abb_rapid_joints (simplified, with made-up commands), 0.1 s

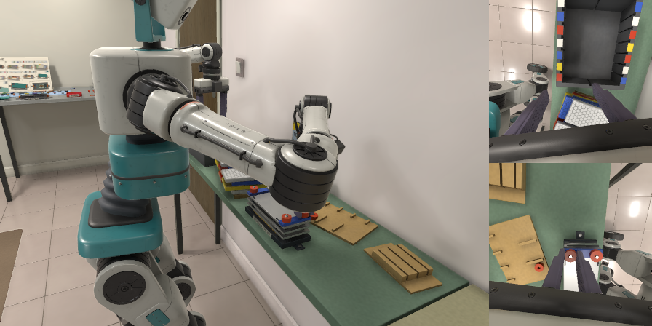R joints 69 56 -70 119 -99 98 151, 393 -239 87, 0 0 -100, -100 1 0, 23. L joints 92 85 -77 134 101 -101 -19, 300 335 176, 0 0 -100, 94 35 0, 91. Torso joints 346. Base. Camera 1 -863 500, 32 87 -37, 94 -33 2
T_ROB_R: MoveAbsJ [69.1,56.0,-70.1,119.0,-99.1,97.8,151.2], v10, fine, tool0;
T_ROB_R: g_MoveTo 22.6;
T_ROB_L: MoveAbsJ [91.8,84.7,-76.8,134.0,100.6,-100.8,-19.1], v10, fine, tool0;
T_ROB_L: g_MoveTo 90.8;
Set_torso [345.9];
Set_base [0.0,0.0,0.0];

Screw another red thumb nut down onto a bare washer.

T_ROB_R: MoveAbsJ [68.1,55.9,-69.3,118.9,-99.5,98.0,166.0], v40, fine, tool0;
T_ROB_R: g_MoveTo 37.6;
Set_base [0.0,-0.1,0.0];
